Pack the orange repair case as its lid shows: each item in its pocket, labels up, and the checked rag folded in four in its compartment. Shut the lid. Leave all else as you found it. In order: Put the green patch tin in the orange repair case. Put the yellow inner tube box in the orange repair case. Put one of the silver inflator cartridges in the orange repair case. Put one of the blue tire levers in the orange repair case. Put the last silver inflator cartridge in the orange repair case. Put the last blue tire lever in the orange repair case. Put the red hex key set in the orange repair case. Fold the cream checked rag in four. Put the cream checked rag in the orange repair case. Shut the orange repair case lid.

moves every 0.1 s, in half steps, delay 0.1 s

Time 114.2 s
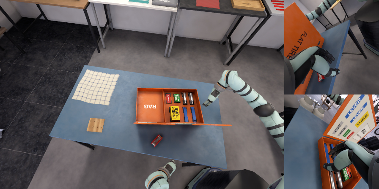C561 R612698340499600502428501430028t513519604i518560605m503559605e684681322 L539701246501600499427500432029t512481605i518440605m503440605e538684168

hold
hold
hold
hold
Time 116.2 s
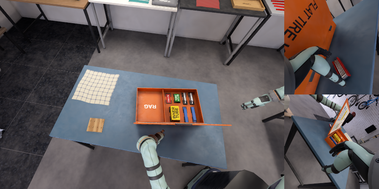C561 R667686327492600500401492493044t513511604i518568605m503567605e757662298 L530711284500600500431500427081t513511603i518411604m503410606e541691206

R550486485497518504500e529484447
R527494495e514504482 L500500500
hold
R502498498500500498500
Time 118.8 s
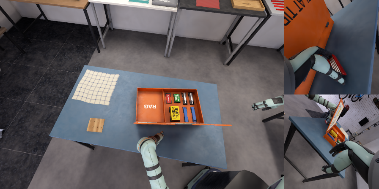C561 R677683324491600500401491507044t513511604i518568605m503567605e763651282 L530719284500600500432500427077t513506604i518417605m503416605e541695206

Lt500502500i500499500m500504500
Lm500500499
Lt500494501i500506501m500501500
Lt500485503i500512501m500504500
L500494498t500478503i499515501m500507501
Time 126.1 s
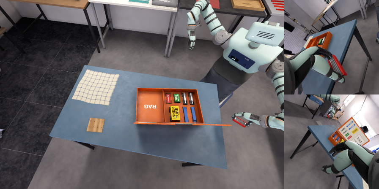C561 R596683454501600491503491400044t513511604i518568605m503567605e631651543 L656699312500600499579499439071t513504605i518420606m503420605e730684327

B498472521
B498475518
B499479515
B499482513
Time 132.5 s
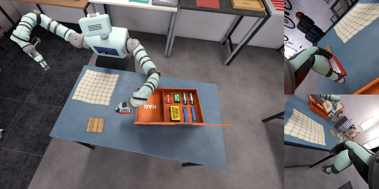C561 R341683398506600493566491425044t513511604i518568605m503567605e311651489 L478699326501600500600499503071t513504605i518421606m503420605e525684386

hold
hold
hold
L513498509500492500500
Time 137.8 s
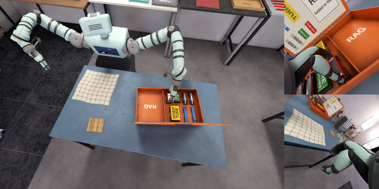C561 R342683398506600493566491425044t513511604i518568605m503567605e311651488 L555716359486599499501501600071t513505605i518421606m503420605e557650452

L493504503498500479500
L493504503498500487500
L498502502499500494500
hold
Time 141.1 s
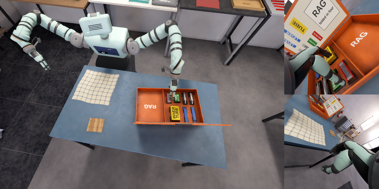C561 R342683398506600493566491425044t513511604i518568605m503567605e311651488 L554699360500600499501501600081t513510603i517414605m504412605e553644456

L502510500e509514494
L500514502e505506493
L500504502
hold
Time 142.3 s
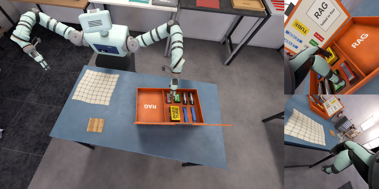C561 R342683398506600493566491425044t513511604i518568605m503567605e310649488 L554698360500600499501501600081t513510603i517414605m504412605e556644456

R500502502e489476494 Le513476488
Re489474494 Le515478487
Re489472494 Le517478487
Re489472494 Le515478487
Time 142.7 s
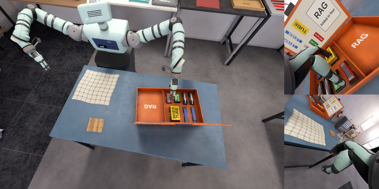C561 R342683398506600493566491425044t513511604i518568605m503567605e308643488 L554698360500600499501501600081t513510603i517414605m504412605e558638455

Re489476494 Le515480487
Re489478492 Le514482489
R500498502e491478492 Le513482488
Re491478494 Le511484488
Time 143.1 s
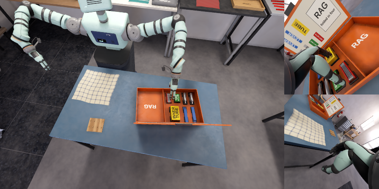C561 R342683398506600494566491425044t513511604i518568605m503567605e306637488 L554698360500600499501501600081t513510603i517414605m504412605e561633454

Re491480492 Le510486490
Re493480493 L502496502e510486490
R499496504e493482493 Le508486491
Re495486495 L500494502e506490491
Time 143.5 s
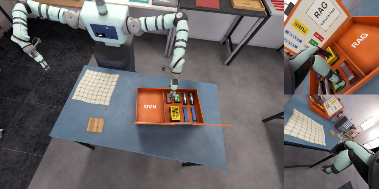C561 R342683398506600493566491425044t513511604i518568605m503567605e305632487 L554698360500600499501501600081t513510603i517414605m504412605e564629452

R500496502e497490495 Le504494493
Re499492496 Le503496495
hold
R500494502e498496498 L500494502e501496496
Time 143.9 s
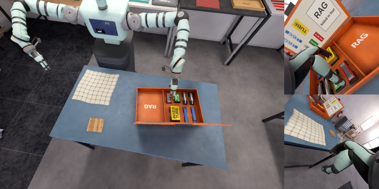C561 R342683398506600493566491425044t513511604i518568605m503567605e304629486 L554698360500600499501501600081t513510603i517414605m504412605e565627451

hold
hold
hold
hold
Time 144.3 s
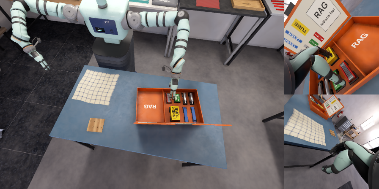C561 R342683398506600493566491425044t513511604i518568605m503567605e304628486 L554698360500600499501501600081t513510603i517414605m504412605e565626451

hold
R521502506500496500500t500498500i500502500m500503500 L477496502500506500500t500493501i500501500m500504500
R545508511500490500500t500493500i500507500m500507500 L453498501500516500500t500491501i500507500m500509500
R563514512500486502500 L435498499500524500500i500510500m500513500
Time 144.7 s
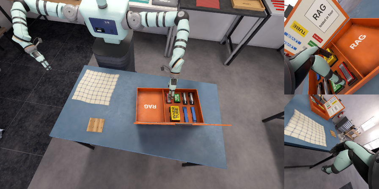C561 R345684399506600494567491427046t512510604i518569605m503569605e304628486 L550698360500600499504501600079t513506604i517416606m504414605e565626450

R575518513500482502500 L423500499500528500500t500494500m500506500
R583518514502482500500 L414502499500530500500t500495500i500501499m500505500
R585518515502482500500 L413502499500530502500t500498500i500499500m500501500
R584520517500482502500 L414500499500530502500t500491500i500504500m500505500
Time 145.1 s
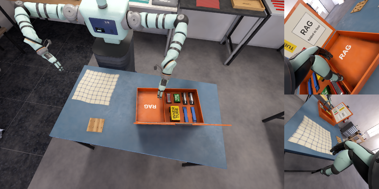C561 R362688401505600495576493436058t512504604i518575605m503574605e303633480 L533700359500600499525501597062t513498604i517423605m504423605e564629447

R582520516500480502500 L414500499500532502500t500497500i500502500m500501500
R582518516500480500500 L413500499500532502500t500491500i500506500m500503500
R583518514500482500500 L413500499500530502500t500502500i500499500m500499500
R583520514502482500500 L413500499500530500500
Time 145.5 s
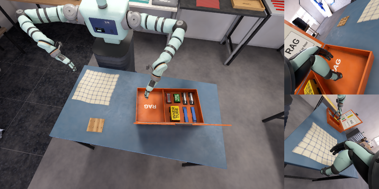C561 R380693404505600496585494447058t512504604i518575605m503574605e305641468 L514700358499600499548501588052t513492605i517427605m504426605e563635440

R585520515502482500500 L414502499500532500500m500499500
R584520517500482500500 L414502499498532502500
R582520516500480502500e536530432 L414500499498530502500
R582518516500480502500 L413500499500530502500e467526451
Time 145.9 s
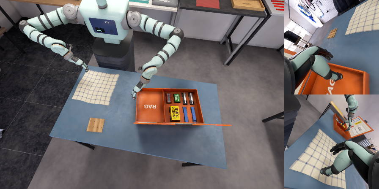C561 R399699407504600498591495460058t512504604i518575605m503574605e311650454 L495702357499600499567501574057t513495605i517425605m504425605e558642431

R581518514500482500500 L414500499500530500500
R581518514500482500500 L414500499500530500500
R577518515500484500500 L412500501500532502500
R562514514500486500500 L412500501500532502500
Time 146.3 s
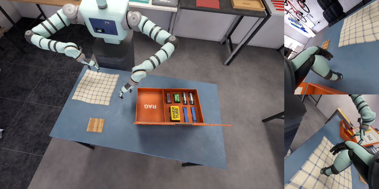C561 R417704410503600499596497473058t512504604i518575605m503574605e322656439 L476702357499600500582501557058t513495605i517425605m504425605e550648420

R545508511500490500500 L414500499498530502500
R523502507 L414500499498530500500
L412502501500530500500
L412500501500530502500
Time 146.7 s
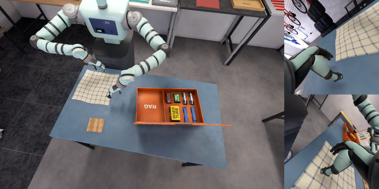C561 R425706411502600499598498479058t512504604i518575605m503574605e330660432 L457703356498600500593502536058t513495605i517425605m504425605e538654410

L413500499498530502500
R500498502500498500500 L414500499498530502500
L414502499498530500500
L414502499498530500500
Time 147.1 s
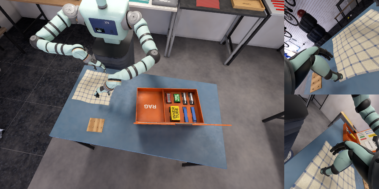C561 R425706411502600499598497479058t512504604i518575605m503574605e330660432 L438704355498600500599502513058t513495605i517425605m504425605e522658402

L414500499500530502500
L414500499500530502500
L420500501498528500500
L436500502498522500500
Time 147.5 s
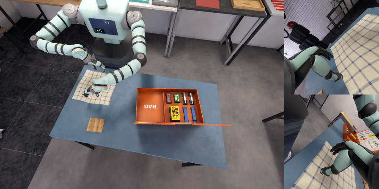C561 R425706411502600499598497479058t512504604i518575605m503574605e330660432 L419705355497600502599503489058t513495605i517425605m504425605e501661397

L455498501498516502500
L477498502
hold
hold
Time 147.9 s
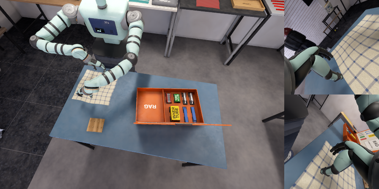C561 R425706411503600499598497479058t512504604i518575605m503574605e330660432 L410706354497600501598503479058t513495605i517425605m504425605e487661397

hold
L502496502
hold
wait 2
L504496503
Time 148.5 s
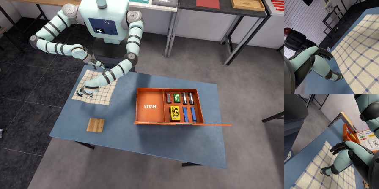C561 R425706411503600499598497479058t512504604i518575605m503574605e330660432 L410706354497600501598503480058t513495605i517425605m504425605e487661397

hold
L504496503
hold
hold
R499516504 L503518507
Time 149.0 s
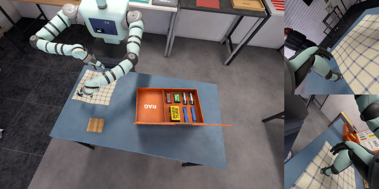C561 R425706411503600499598497479058t512504604i518575605m503574605e330660432 L411706354497600501598503480058t513495605i517425605m504425605e487661397

R498538508 L504538509
R498548508500498500500 L504546509
R496546507 L502546509498498500500e497520505
R499538506 L502538509
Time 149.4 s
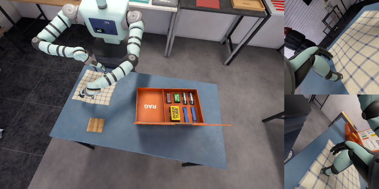C561 R424713412503600500598497480058t512504604i518575605m503574605e330665434 L411713355497600501598503480058t513495605i517425605m504425605e487665398

R501528504 L503526507
R502514502 L501512504
R500502502
hold
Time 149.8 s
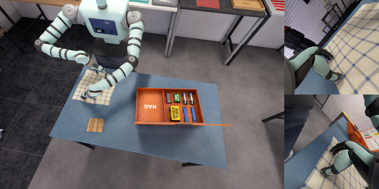C561 R424720413503600500598497480058t512504604i518575605m503574605e330670435 L411720356497600500598503481058t513495605i517425605m504425605e487667399

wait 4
R500498500
hold
hold
R502496502
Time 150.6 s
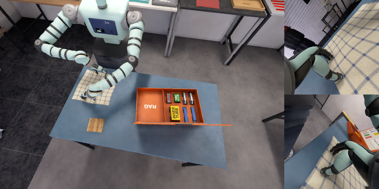C561 R424720413503600500598497480058t512504604i518575605m503574605e330670435 L411720356497600500598503481058t513495605i517425605m504425605e487667399

hold
R502498502 L502498502
R502500502 L502502502
R502500502t500506500i500494500m501495500 Lt500495500i500504500m500505500
hold
Ri500494500m500495500 L502500502i500504500m500505500
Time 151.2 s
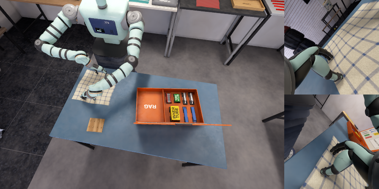C561 R424720413503600500598497480057t512504604i518574605m503573605e330670435 L411720356497600500598503480057t513495604i517426605m504426605e487668399

R502500500t500506500i500494500m500495500 Lt500495500i500504500m500505500
Ri500495500m500495500 Lt500495500i500504500m500505500
Rt500505500i500495500m500495500 Li500505500m500505500
Rt500505500i500495500m500495500 Lt500495500i500505500m500505500
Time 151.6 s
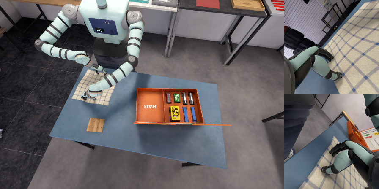C561 R424720413502600500598498480044t512509604i518566605m504567605e330670435 L411720356498600500598502480047t512492604i517431605m504433605e487668399

Ri500496500m500495500 Lt500495500i500505500m500505500
R500502502t500505500i500496500m500495500 Li500505500m500505500
Rt501505500i500496500m500495500 Lt500495500i500505500m500505500
Ri500496500m500495500 Lt500495500i500506500m500505500
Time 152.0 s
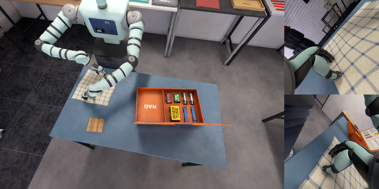C561 R424720413502600500598498480036t512512604i518561605m504561605e330670435 L411720356498600500598502480039t512489604i517437605m504439605e487668399

R502502500t501505500i500496500m500495500 Lt500495500i500506500m500505500
Rt501505500i500496500m500495500 Lt501495500i500506500m500505500
Rt500506500i500496500m500495500 Lt501495500i500506500m500505500
Ri500496500m500495500 Lt501495500i500506500m500505500
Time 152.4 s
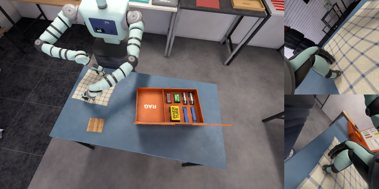C561 R424720413502600500598498480029t512514604i518556605m504555605e330669435 L411720356498600500598502480029t512486605i517444606m504445605e487668399

Rt500506500i500496500m500495500 L502502502t500494500i500506500m500505500
Rt500506500i500495500m500495500 Lt500494500i500506500m500505500
Rt501506500i500495500m500495500 Lt500494500i500506500m500505500
Rt501507500i500495500m500495500 Lt501493500i500507500m500505500
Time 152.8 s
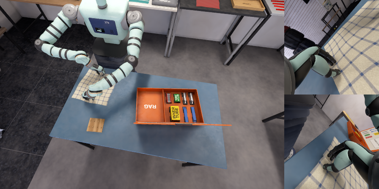C561 R424720413502600500598498480020t512517605i518551605m504549605e330669435 L412720356498600500598502480019t512482605i517451606m504451605e487668399

Rt501507500i500495500m500495500 L500504502t501493500i500507499m500505500
Rt501507500i500495500m500495500 Lt501493500i500507498m500505500
Rt500507500i500494500m500494500 L502504502t500492500i500506498m500505500
Rt500507500i500494499 Lt500492500m500505500
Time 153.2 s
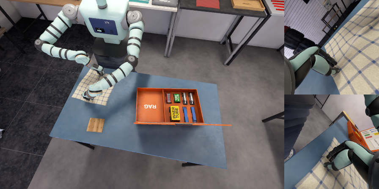C561 R424720413502600500598498480009t512522605i518546606m504543606e330669435 L411720356498600500598502481007t512477605i517459605m504456605e487668399

Rt500507500i500494499 Lt501493499i500501500m500502499
Rt500508499 Lt501486496i499505498m500504498
Rt501505499i499499500m500498499 L502504502t502480493i499510495m500507496
Rt501512497i499495498m500496498 Lt502480493i499511495
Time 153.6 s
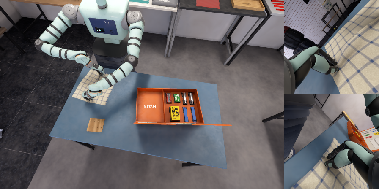C561 R424720413502600500598498480000t512526605i518540605m504539606e330669435 L411720356498600500598502480001t512474605i517460605m504459606e487668399

Rt502518494i498491496m501494496
Rt502521493i498488495m501493496
R502502500 L502504500
hold
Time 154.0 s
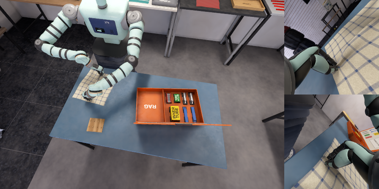C561 R424720413502600500598498480000t512528605i517540605m505539606e330670435 L411720356497600500598503480000t511471605i516461605m503461605e487668399

hold
hold
Ri497491496
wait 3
R497482504 L500484500
R493460505 L496462501
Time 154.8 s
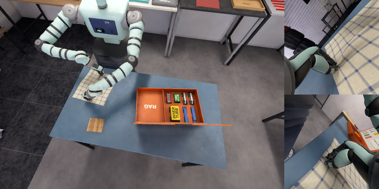C561 R424720413502600500598498480000t513527605i521537604m506541607e330670435 L411720356497600500598503481000t511471605i516461605m503461605e487668399

R487436506 L487434504i500511495
R480418510 L478416508
R469408512 L467406512m501505498
R461410513 L461406511
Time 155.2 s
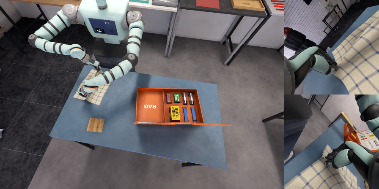C561 R420705414503600499598497480000t513527605i521537604m506541607e326660435 L407706357497600500598503481000t511471605i517461605m503461605e487662397

R466420510 L466416510
R478436506 L476436508m500505497
R506480501 L506480501
R533524496 L533522496e523512498
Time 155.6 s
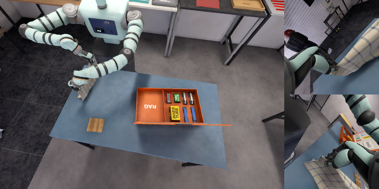C561 R413690415503600499598497480000t513527605i521537604m506541607e320646440 L401690358498600500598502480000t511471605i517461605m503462605e481652396

R549546491502500509500 L549544491502500509500e543532500
R553550490503500517500 L555550490505500515500
R557550491502498521500 L557550491504500519500
R556548493504498521500 L556548493504500521500
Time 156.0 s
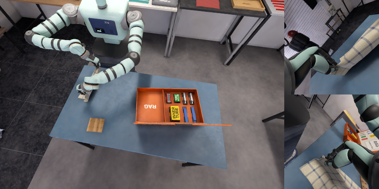C561 R423700413495600501598506481000t513527605i521537604m506541607e329651431 L411700356490599502598510481000t511471605i517461605m503462605e490658396

R556546493502500519500 L556546493504500519500
R556542493501500515500 L555542492503500515500
R555536492 L553536492
R553534492 L553532492
